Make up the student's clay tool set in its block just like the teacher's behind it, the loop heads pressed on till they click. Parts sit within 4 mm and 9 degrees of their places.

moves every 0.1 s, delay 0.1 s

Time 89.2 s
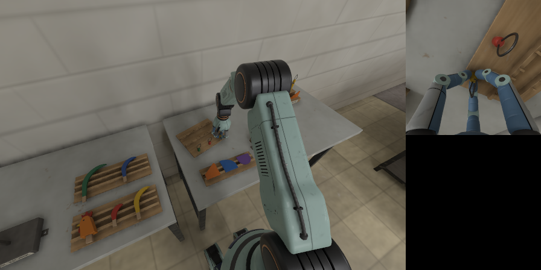C550 R526672392500600500441500581009t500488646i511506647m489507646e534550328

R534469509500501500500
R543471512499503500500
R548475514499504499500
R551478515499504499500
R552480514500504499500i486492492
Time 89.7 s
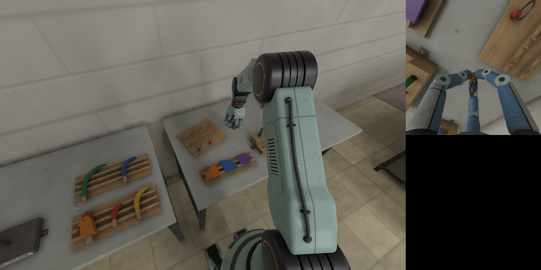C550 R545657397500600500444500583009t500488647i511506647m489507646e544545326

R553481513500504500500
R554482512500504500500
R555483510499504499500
R554483508499504499500
R554484506500504499500
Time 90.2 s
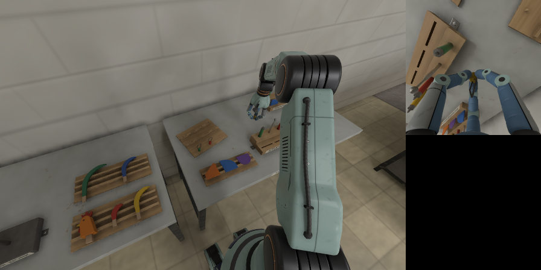C550 R574646404500600499450501587009t500488647i511506647m489507646e558547327

R556484505500504499500t500511494m512493493
R556485503500504500500
R555487501500504500500i485491491m513492492
R552490500500503499500i486492492m512493493
R548494500500502499500
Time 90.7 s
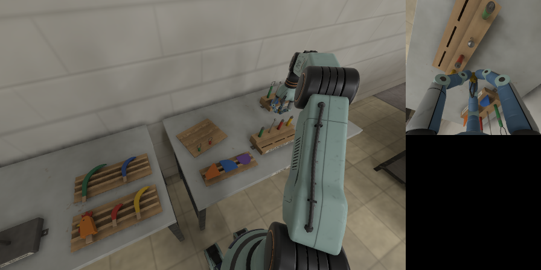C550 R604638406500600498457502590009t500488646i511506647m489507646e573555329

R538500501500502500500t500512494i484490491m514492492
R528505501t500510495i486491492m512493493
R516507500
R507506500
R502504500
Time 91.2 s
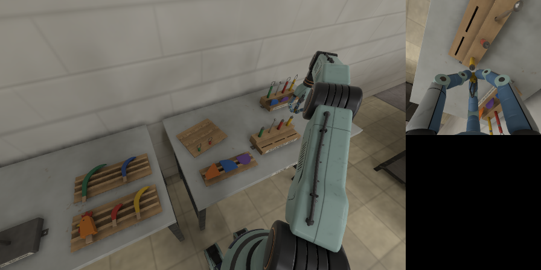C550 R623638406500600498459502591009t500488646i511506647m489507646e584566330

hold
hold
hold
hold
R501506500501498500500
R502512499501496500500
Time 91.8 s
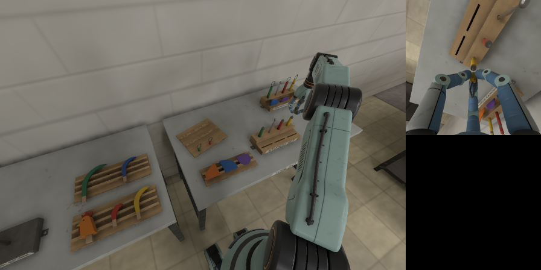C550 R623639406500600498459502591009t500488646i511506647m489507646e584567330

R501512499
R500508500
R500505500
R500504500
R500504500
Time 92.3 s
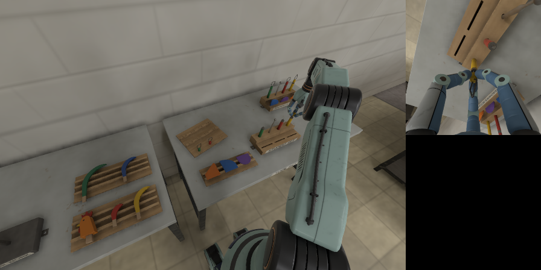C550 R624644406500600499456501590009t500488646i511506647m489507646e584567330

R500503500
R500502500
hold
hold
R500504500t500513493i483490489m515492491
R500506500t500514492i482489488m517491489
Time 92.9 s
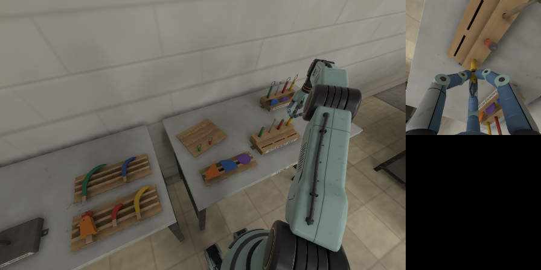C550 R624645406500600499456501590009t500488646i511506647m489506646e584567331

R500507500t500515492i481489487m518490489
R500507500i481489488m517490489
R500508500i481490488
R500508500
R500507500
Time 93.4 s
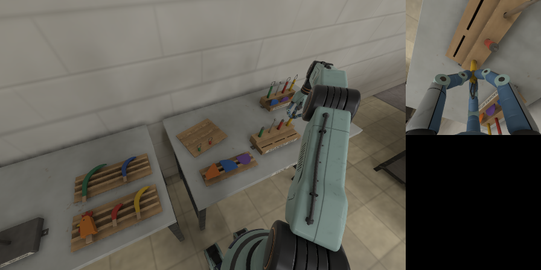C550 R624647406501600499456501590008t500489646i510505646m489507646e584568331

R501508500
hold
hold
Ri482492489
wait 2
R500505501499501500500
R500503501499503500500
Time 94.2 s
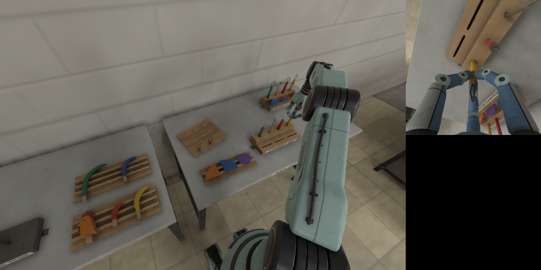C550 R624647406501600499456501590008t500489646i510505646m489507645e585568331

R500503500500507500500
R500503499500510500500
R500503500500508500500
R501503501500505500500
Ri481493490m517488489
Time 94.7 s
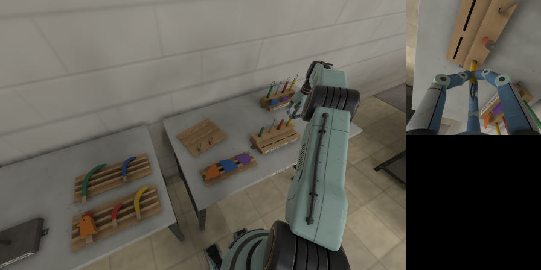C550 R624647406501600499468501595008t500489646i510505646m489507645e584568331

hold
R500503500
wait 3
R500502500t500511494i485494492m513491492
Rt500504498i495498498m505497498
Rt500499500i501500500m499500500
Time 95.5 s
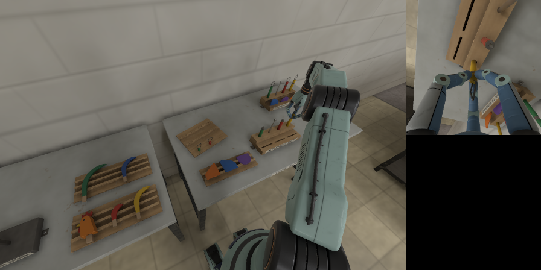C550 R624647406501600499469501595009t500488646i510505646m488507646e584568331

Rt500497500i503502500m498501500
Rt500495500i504502500m496502500
Rt500489500i510507500m490505500
Ri509506500m492505500
Ri506504500m496502500
R501498500i502501500
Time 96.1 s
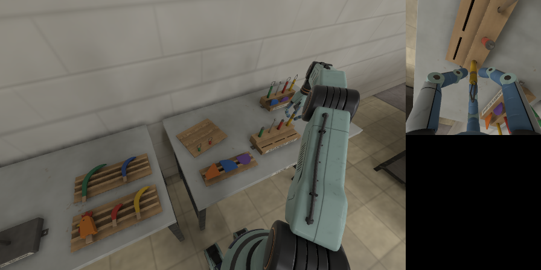C550 R624648406501600499469501595029t500478646i519511646m480511646e584568331

R501488500
R500476500
R497463499
R491458497t500499500m499501500
R472470494t500503499i495497498m504498499
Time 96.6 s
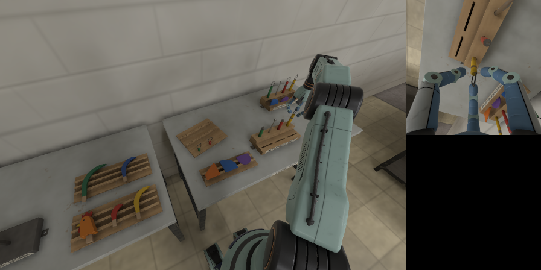C550 R624638406501600499469501595032t500476646i521512646m479512646e584565330

R453489490t500501500i499500500m501500500
R444500488499499500500t500504499i494497498m505497498
R442505487499498500500t500498501i501501501m498501501
R443508487499497501500t500504499i494497498m505497498
R444509488500495501500t500499501i503501501m498501502
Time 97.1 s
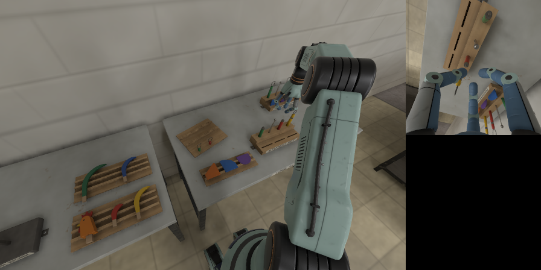C550 R600631401501600499467502595026t500478646i517510645m482510645e569545324

R443510488500495500500
R444510488500495500500
R444510488500494500500i502501501
R445511488499493501500
R445512487499493501500
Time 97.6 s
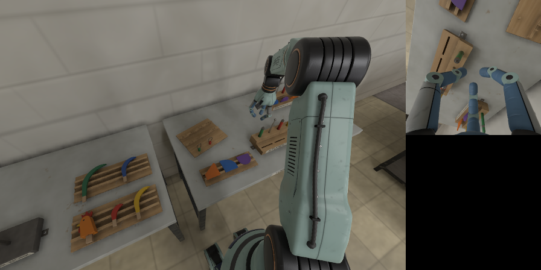C550 R569637394502600499458501591029t500477647i519511646m481511647e554535318

R444513487500494501500
R444514487501494501500
R445514487501493501500
R446516487500494501500
R446518487500494501500
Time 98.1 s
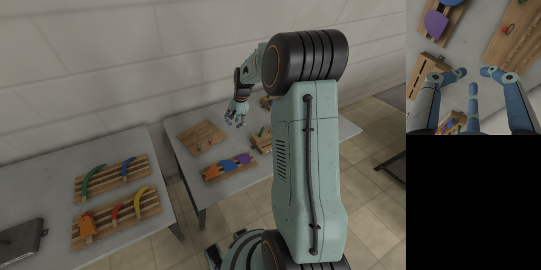C550 R539644387501600500447501585029t500477647i520511647m480511647e541532315

R450520488500495501500
R456520490500496501500
R467520492500497501500
R478519495500498501500
R488515497
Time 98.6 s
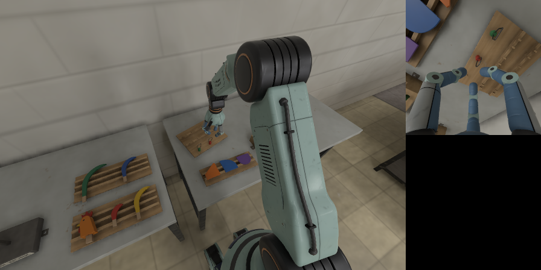C550 R514654381501600500440500580029t500477647i520511647m480511647e530536316

R496509499
R499505500
hold
R500500500
hold
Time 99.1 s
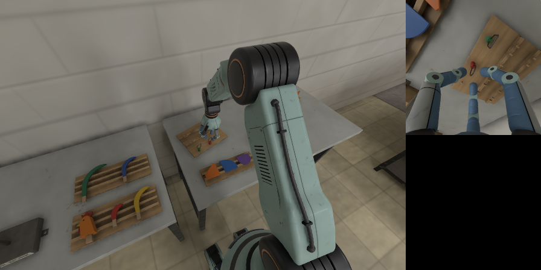C550 R511659380500600500439500580029t500477647i520511647m480511647e528538318

R500500500
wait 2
R501509500
R502518501
R502525501
R502527501
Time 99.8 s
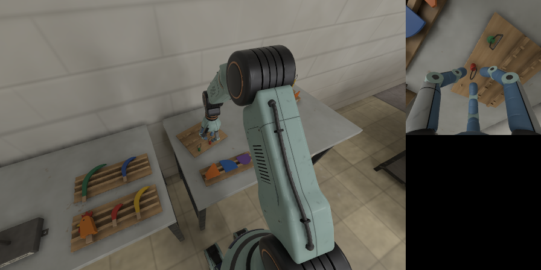C550 R511664381500600500440500580029t500477647i520511647m480511647e527540320

R501523500
R500516500
R500509499
R500503500
hold
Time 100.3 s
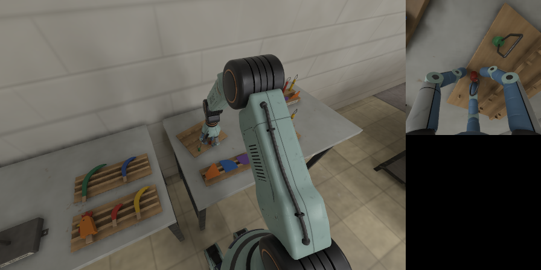C550 R512673381500600500440500580029t500477647i520511647m480511647e526546324

Rt500505500i495498500m505497500
hold
Rt500505500i495497500m505497500
Rt500505500i495497500m505497500
Rt500505500i495497500m505497500
Rt500505500i495497500m505497500
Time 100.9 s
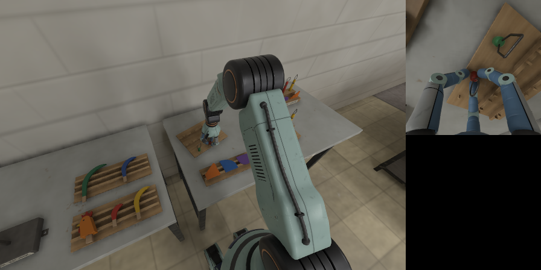C550 R512673381500600500440500580017t500483647i514508647m486508647e526546324

Rt500505500i499499499m501499499
Rt500503498i495497497m506497497
Rt500508495i487493492m513493492
Rt500513492i481489488m519489488
Rt500514492i480489488m520489487
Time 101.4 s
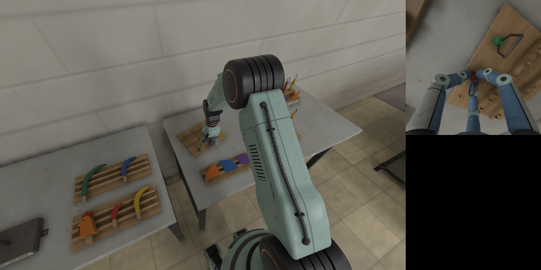C550 R512673381500600500440500580010t500487646i512507646m489506647e526546324

Ri481489488
Rm519490488
hold
hold
R505490501
R512480504
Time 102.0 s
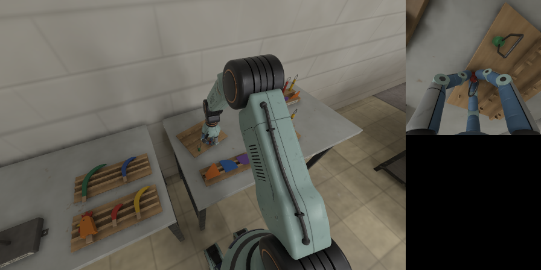C550 R512673381500600500440500580009t500488646i511507646m489506646e526546324

R524473508
R536471511500501500500
R545471515500503500500
R549474516500504499500
R551477517500504499500
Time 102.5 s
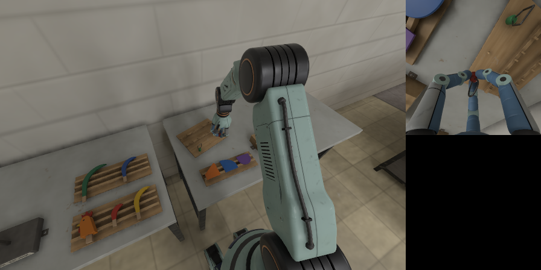C550 R527660386500600500441500581009t500488646i511507646m490506646e535539321

R552479517500504500500
R553480517500504500500
R554481517499504499500
R554482516499504499500
R553483515500504499500
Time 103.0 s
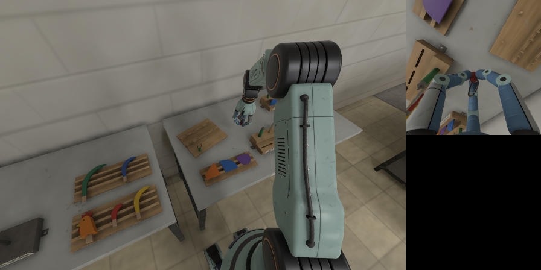C550 R555648395500600500447500585009t500488646i511507646m490506646e548539322

R554482514500505499500
R555483512500505499500
R556484509500504499500
R555485505500504499500
R552487500500503499500
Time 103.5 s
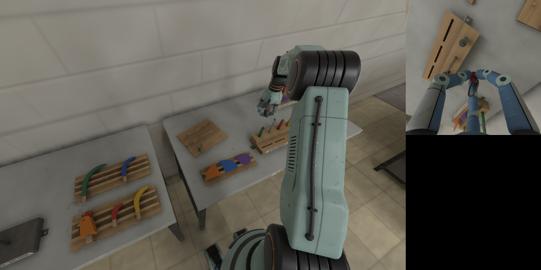C550 R585639401500600499455501589009t500488646i511507646m490506646e562544324

R547493495500503500500
R537501493i482489488m519491488
R527509494
R514510498500500499500
R505508500
